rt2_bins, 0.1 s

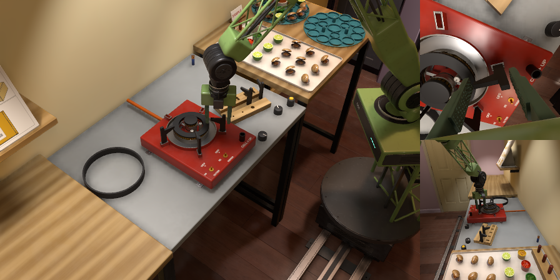R 765 157 933, 0 0 -100, -100 8 0, 61. Base. Camera 847 1260 1998, -3 -69 -72, -100 5 0

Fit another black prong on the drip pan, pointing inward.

0 128 128 128 128 128 128 99 128 128 128
